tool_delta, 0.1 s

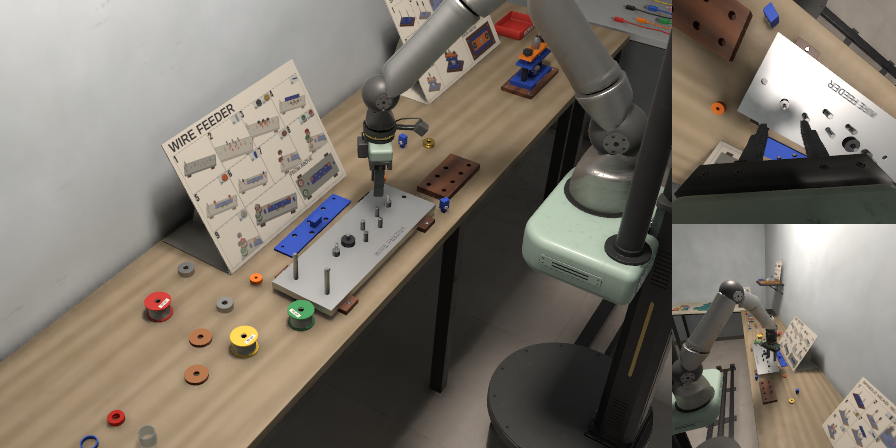R 87 1112 1515, 0 100 0, 5 0 -100, 46. Base. Camera 1201, 0 63 78, 100 0 0

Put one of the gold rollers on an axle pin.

R525454497500500500500
